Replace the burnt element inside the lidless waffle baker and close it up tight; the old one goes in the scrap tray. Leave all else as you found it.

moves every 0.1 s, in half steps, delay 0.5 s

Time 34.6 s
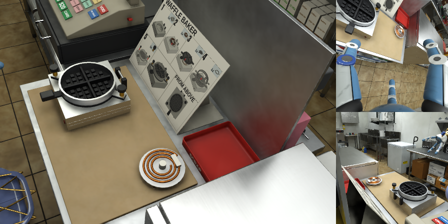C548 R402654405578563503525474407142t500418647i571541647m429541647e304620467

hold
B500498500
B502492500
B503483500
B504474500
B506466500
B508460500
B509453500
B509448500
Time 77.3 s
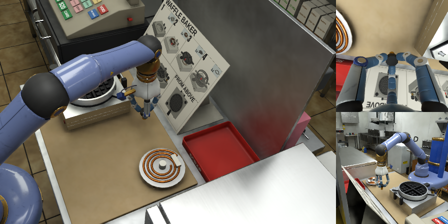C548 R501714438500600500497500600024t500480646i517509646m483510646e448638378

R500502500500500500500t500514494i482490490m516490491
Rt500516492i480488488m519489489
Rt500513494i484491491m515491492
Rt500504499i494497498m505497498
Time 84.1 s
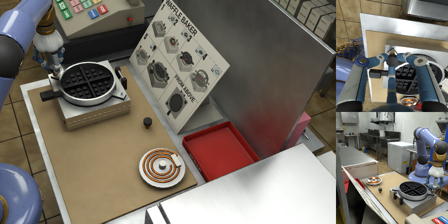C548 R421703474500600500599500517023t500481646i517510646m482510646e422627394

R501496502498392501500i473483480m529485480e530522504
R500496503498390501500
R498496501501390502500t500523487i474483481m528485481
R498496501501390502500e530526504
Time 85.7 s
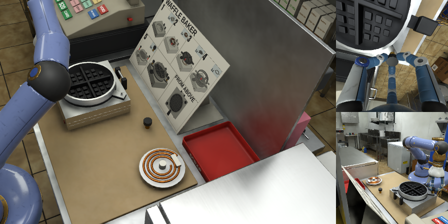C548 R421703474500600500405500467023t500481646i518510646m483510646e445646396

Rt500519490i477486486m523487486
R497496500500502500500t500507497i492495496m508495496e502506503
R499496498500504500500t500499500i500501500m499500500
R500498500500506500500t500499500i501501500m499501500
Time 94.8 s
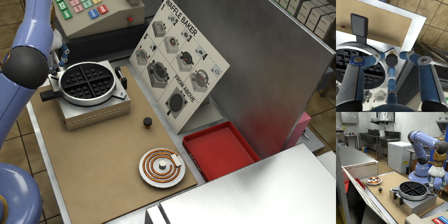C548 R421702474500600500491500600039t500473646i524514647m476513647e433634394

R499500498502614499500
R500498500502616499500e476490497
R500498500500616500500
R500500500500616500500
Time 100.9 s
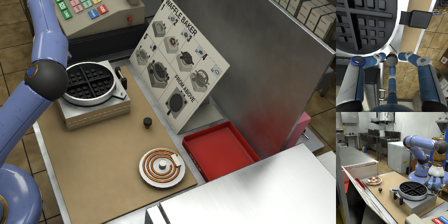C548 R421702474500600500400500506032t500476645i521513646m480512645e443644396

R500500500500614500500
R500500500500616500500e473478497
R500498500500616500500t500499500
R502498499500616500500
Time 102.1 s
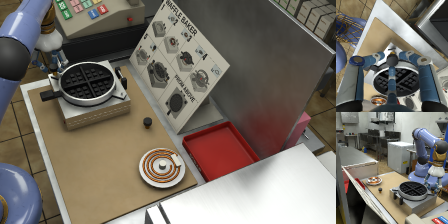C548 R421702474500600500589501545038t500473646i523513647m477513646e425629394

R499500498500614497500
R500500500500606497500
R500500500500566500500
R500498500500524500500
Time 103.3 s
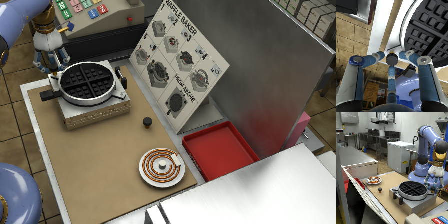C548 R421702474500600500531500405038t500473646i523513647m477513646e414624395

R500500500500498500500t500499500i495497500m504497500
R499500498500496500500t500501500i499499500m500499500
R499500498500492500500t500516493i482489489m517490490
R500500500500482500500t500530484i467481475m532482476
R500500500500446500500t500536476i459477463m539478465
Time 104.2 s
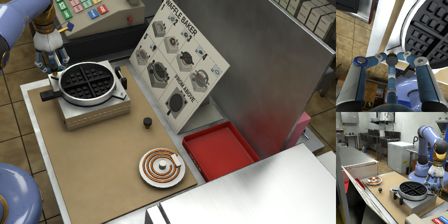C548 R421702474500600500535500406026t500479647i518510647m482510646e414624394

R502496499500384503500t500531480i464475467m538481469
R500496500498384501500
R502496499500386500500
R500496500501386502500m538482470e530514498
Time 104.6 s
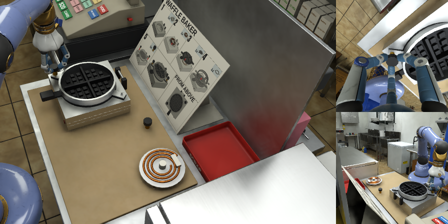C548 R421702474500600500582500443023t500481645i516512646m482508645e417625394

R500496500501384502500
R500496500500384500500
R500496500500386500500i465475468e531522502
R500496500500384500500
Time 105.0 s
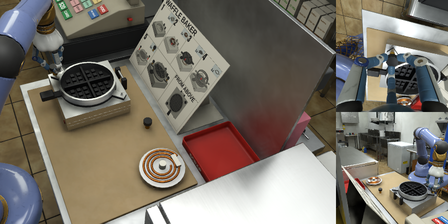C548 R421702474500600500597500525023t500481646i516511646m483508645e423628394

R500496500500384500500
R498496501500384500500e532526507
R498496501498386501500
R498496501500386500500i465475468m537483470
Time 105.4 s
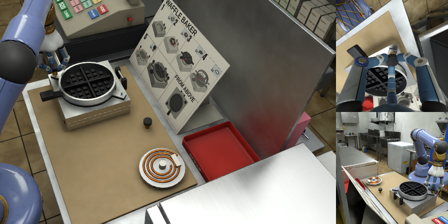C548 R421702474500600500543500590022t500481645i516511646m483509645e428630393

R497496500500384500500e526528506
R499496498500386500500
R499496498500384500500
R497496500500384500500e521530509
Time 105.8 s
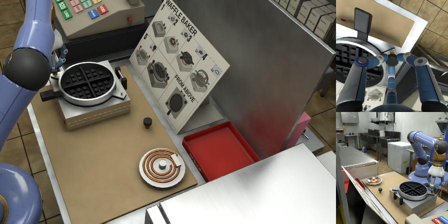C548 R421702474500600500459500591022t500481646i517511646m483509645e436636394

R499496498500384500500
R499496498500384500500
R499496498500392500500e517528510
R499496498500432500500
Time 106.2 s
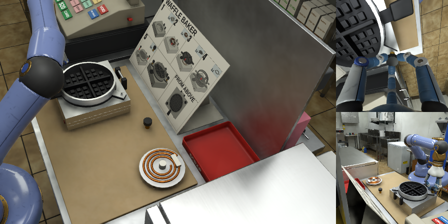C548 R421702474500600500404500529022t500482645i517511646m483509645e441642395

Ri465474468m537483471
hold
hold
R500496497500502500500t500517492i480485487m521491488
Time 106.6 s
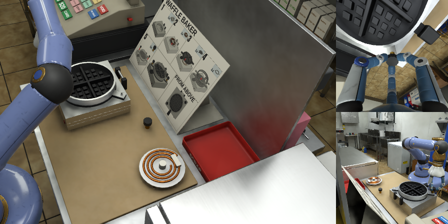C548 R421702474500600500416500445022t500481646i517511646m483509645e446648397

R500496497500504500500t500499500i499500500m500499500
R500496497500506500500i500501500m499500500
R502498499500516500500t500499500i501501500m499501500
R500500500500554500500t500499499i501501499m499501499
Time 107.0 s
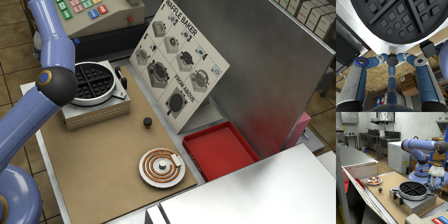C548 R421702474500600500436500423022t500481646i517510646m483509645e447650398

R499500498500594500500t500498499i502501499m499501499e487478495
R499498498500612500500t500495500i504502500m496502500
R500498500500616500500t500494501
R500500500500616500500t500496501m497502501e478472493
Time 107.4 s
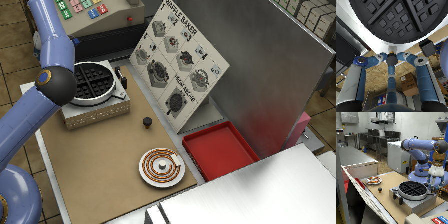C548 R421702474500600500434500425027t500479646i518511647m481509646e447650397

R500500500500616500500
R500500500500616500500
R500498500500614500500e477476495
R500498500500616500500
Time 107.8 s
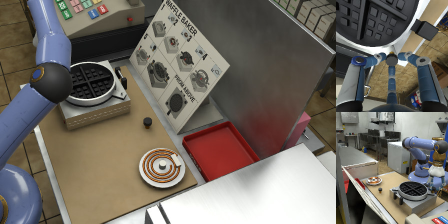C548 R421702474500600500403500474031t500476646i521512646m480511645e444646396

R500498500500614500500
R499498498500614500500e474476494
R502498499500616500500
R500500500500616500500
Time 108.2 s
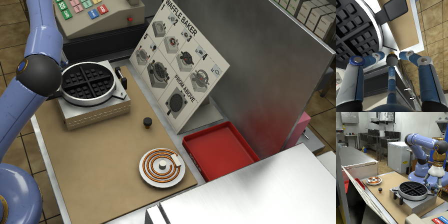C548 R421702474500600500418500557038t500472647i523513646m477513646e439639395

R500500500500616500500e473482497
R500498500502616499500
R500498500502614499500
R499500498500614500500e474486499
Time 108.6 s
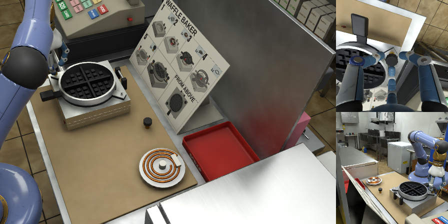C548 R421702474500600500491501600038t500472647i523513646m477513646e433634394

R502500499500614500500
R500500500500616500500
R497498500500616500500
R500498500502614499500e480492499
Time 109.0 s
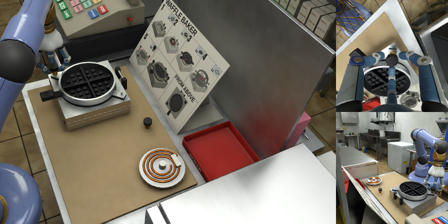C548 R421702474500600500571500571038t500472647i523513646m477513646e426629394

R502500499500614497500
R502500499499614498500
R498498501500608500500
R500498500500568500500
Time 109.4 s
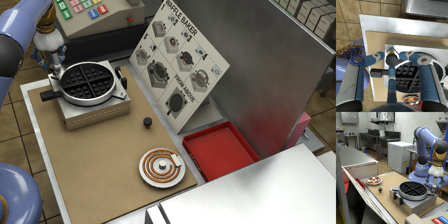C548 R421702474500600500600500491038t500472647i523513646m477513646e420627394

R499500498500524500500
hold
hold
Rt500503500i498499500m502499500
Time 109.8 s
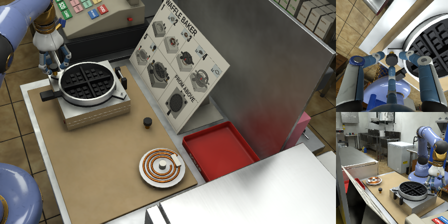C548 R421702474500600500558500419038t500472647i523513646m477513646e415625394

Rt500505500i496498500m504498500
R500498500500498500500t500505500
Rt500505500i496498500m504498500
R500500500500498500500t500505500i496498500m504498500
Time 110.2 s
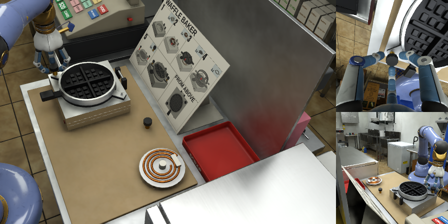C548 R421702474500600500531500405038t500472647i523513646m477513646e414624394

R500500500500496500500i496498500
R500500500500492500500t500505498i494496497m506497497
R500500500500482500500t500509495i487492493m512493493
R500500500500444500500t500514493i482489489m517490490
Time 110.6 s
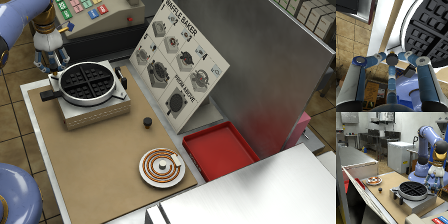C548 R421702474500600500532500405030t500477647i520512646m480511646e414624394

R502500499500406500500e522506497
R500498500500390500500t500514493i482488489m518490490
R500498500500386500500t500516492i480487488m521489488
R500498500501384502500t500517491i479486487m523489487
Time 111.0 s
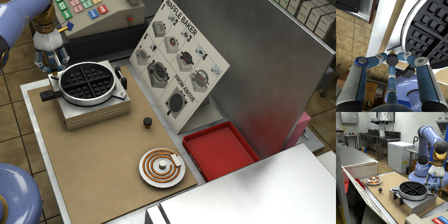C548 R421702474500600500537500407026t500480647i518511647m482510646e414624395

R500498500501384502500i479485487e530512498
R500498500500384500500
R500498500500386500500
R500498500500384500500
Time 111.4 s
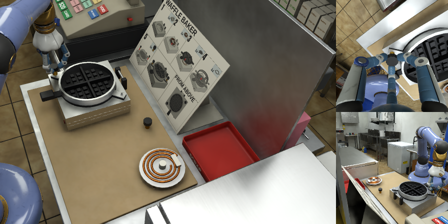C548 R421702474500600500587500452024t500481646i517511646m482509646e417626394

R500498500498384501500e533518501
R498498501498386501500
R498498501501384502500
R500498500501384502500e531522502
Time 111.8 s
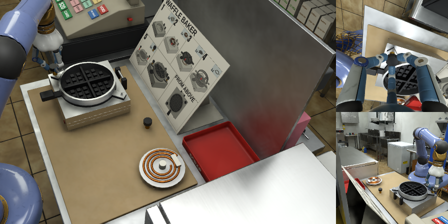C548 R421702474500600500594500535024t500481646i517511646m483510645e423628393

R500498500500386500500
R498498501500384500500
R497498500500384500500e530528508
R499498498500386500500
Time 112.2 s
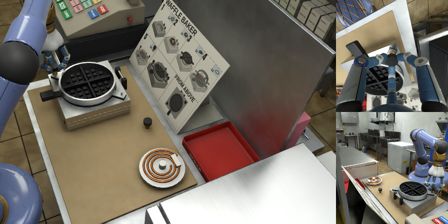C548 R421702474500600500534500594024t500480646i517511646m483509645e429631394

R499498498500386500500
R499498498499384498500e526530509
R499498498500384500500
R499496498500386500500
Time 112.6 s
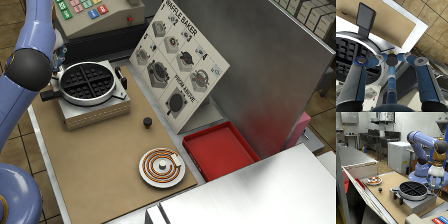C548 R421702474500600500449500586024t500480646i517510646m483509645e435635394

R499494498500386500500i480485486m522490487e520530511
R500492500500386500500
R503494500500392500500
R500494500499432498500
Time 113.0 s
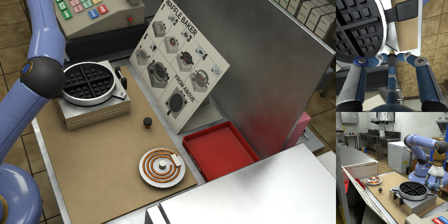C548 R421702474500600500402500517024t500480646i517511646m483509645e441642395

hold
R499500498500498500500i477487486m520488488
hold
hold
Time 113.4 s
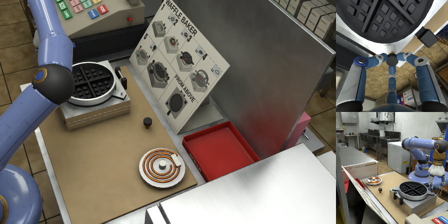C548 R421701474499600500422500437024t500480646i518510646m484510645e446648397

R508474494500522500500e498492494
R521452485500546500500
R549462465500562500500
R575484450500568500500
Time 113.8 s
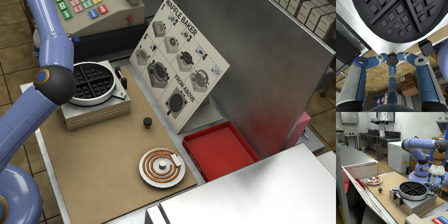C548 R421700474500600500436500423024t500480646i519509646m484510645e446649398

R589496439500572500500e526480425
R590498436498572501500e523484425
R591500435498572501500m519488489e515482428
R591502435497570500500e510484431
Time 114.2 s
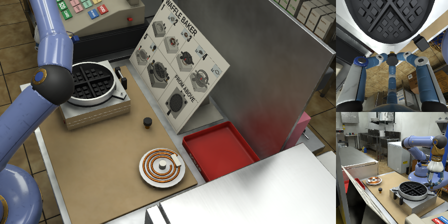C548 R424694472500600500421500439024t500480646i519510646m484510645e446647395

R590502436499570498500e506486437
R590506436499570498500
R588516437498570501500
R586528441498572501500
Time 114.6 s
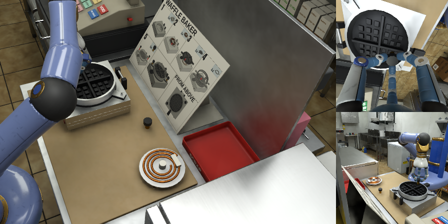C548 R443693458499600501401500489024t500480646i519510646m484510645e451642380

R581548445499572498500
R572562449499570498500e510510466
R565570454499570498500e515516472
R557576459500570500500
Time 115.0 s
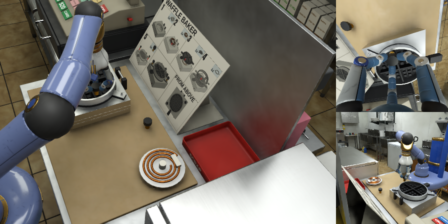C548 R463695444500600501409500541024t500480646i518510646m484510645e452639365

R539568472500566500500
R520558486499558498500
R507542495499534498500i476487486
R500526497502512499500
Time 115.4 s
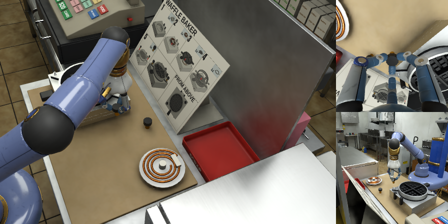C548 R480706433499600500444500583024t500480646i518510646m484510645e454639357

hold
R499502498
hold
R500502500
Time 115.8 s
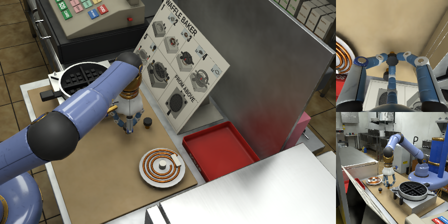C548 R487721428499600499486500599024t500480646i518510646m484510645e456641355

Rt500513494i482490490m515490492
Rt500504498i494496497m505497497
R500500500t500499500i501500500m499500500
Rt500499500i501501500m499501500
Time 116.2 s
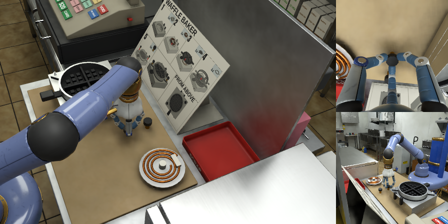C548 R487722427500600501488499599023t500481645i518510646m484510645e456642354

Rt500498500i501501500m499501500
Rt500498500i502501500m499501500
R500496500t500494500i505502500m495503500
R500474500500500497500t500488500i510506500m489506500
R498448501507502493500t500485501i512507501m486508501e480478482
R492426503523510481500e452450450
R481414508540518469500e420426429
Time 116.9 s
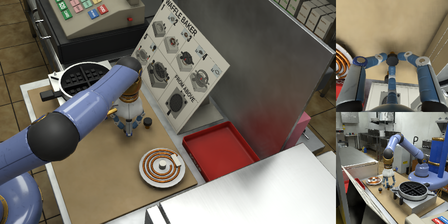C548 R487722427500600500488500599028t500479646i520512646m482511646e456642354

R457416526544520469500
R438432547537518476500t500499500
R428454561528516488500i501501500
R421470566518518497500
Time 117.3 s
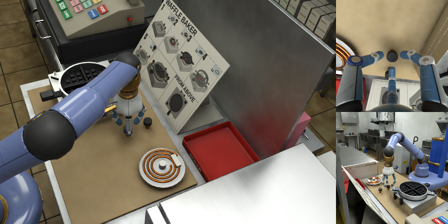C548 R487717428502600502488498599048t500468646i528516646m473516646e454639353

R419484570504518509500
R420494574492518520500e509502575
R428502571479518529500e543526592
R434508566468518535500e560546609
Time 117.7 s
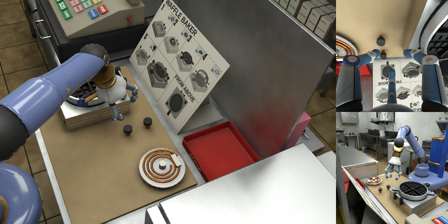C548 R480700434526592528499471596061t500462647i533519647m467519646e435623343

R446512555464516535500e557558614
R460512541466514532500e543558602
R478508521481508518500
hold
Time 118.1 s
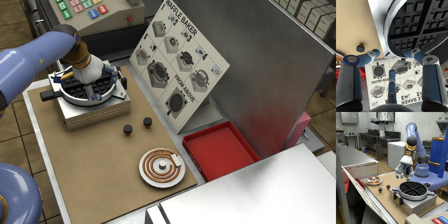C548 R462696449525592528514467594062t500461647i534520647m467519646e428619354

R499500498500500500500
hold
R500502500t500503500i497498500m502498500
R502516499500500500500t500508500i492495500m507496500
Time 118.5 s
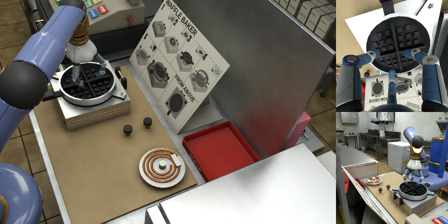C548 R450698460503600503531497595062t500461647i534520647m467520646e439630378

R502532499t500512500i489493500m510494500
R501538502t500512500i489493500m510494500
R501532504t500512500i489493499m510494500
R502524506t500512500i488493499m510494500
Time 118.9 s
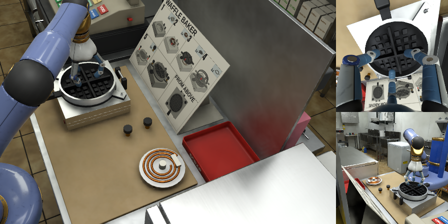C548 R449698461500600500532500595062t500461647i534520647m467520646e440631380

R503516508t500512500i489494500m510494500
R503508508t500506500i493496500m508495500
R503506508t500512493i484491490m516491490
Rt500523483i469484473m532484474
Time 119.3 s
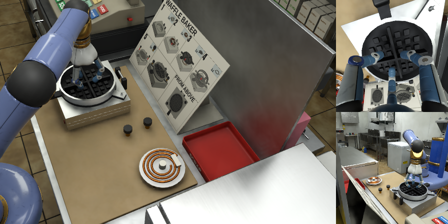C548 R449704461500600500532500595041t500472647i524514647m475514647e441632381

Rt500530475i461480458m540480459
Rt500526480i462482463m538483464
Rt500524481m537483465
Ri463483465
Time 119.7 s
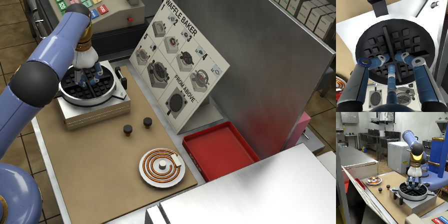C548 R450707463500600500532500595017t500486647i515507647m483507647e442634382

hold
hold
R500500497
hold
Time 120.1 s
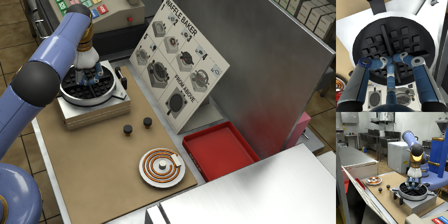C548 R450708463500600500531500595008t500492642i512504644m487504644e442634383

hold
hold
R499500498
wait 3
R499498498
R499490498
R499482498
R500470500t500523482i462483463m537484465
R500460500
R500456500
R499454498
R499468498e500500500
Re504504499
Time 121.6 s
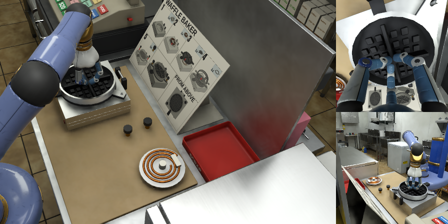C548 R450706463500600500531500595007t500492642i512504644m487504644e442634382

hold
hold
R501484477500502500500
R505478452500506500500
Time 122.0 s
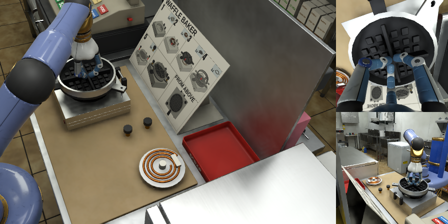C548 R450698463500600500532500595007t500492642i512504644m487504644e440632382

R509480423503506500500
R512490403501506502500
R513496390501506502500e466460407
R513496388501506502500e458464407
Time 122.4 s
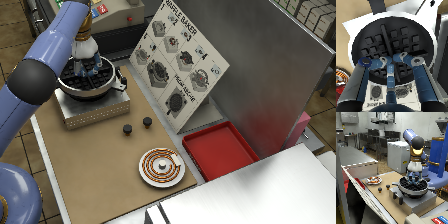C548 R450698463500600500532500595007t500492642i512504644m487504644e440633382

R513496388t500522484m538485465
R512498389498506501500
R513504388498506501500e445480426
R513510390501506502500
